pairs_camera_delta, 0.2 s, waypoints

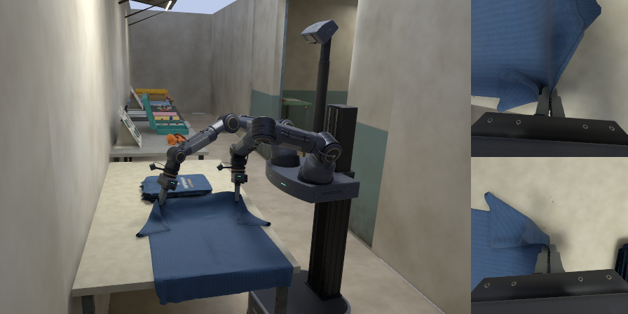R -337 202 1673, -32 95 2, -52 -19 83, 3. L 7 195 1760, -3 100 1, -16 -1 99, 3. Base. Camera 706, 4 -97 -26

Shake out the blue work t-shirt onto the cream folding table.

R: position x=-1 y=+1 z=+4 rotation rx=-1.0 ry=+1.5 rz=-0.6 grip=-3 | L: position x=-1 y=+1 z=+6 rotation rx=+0.0 ry=-0.5 rz=-0.2 grip=-3 | base forward=+0 left=+0 turn_left=+0.0
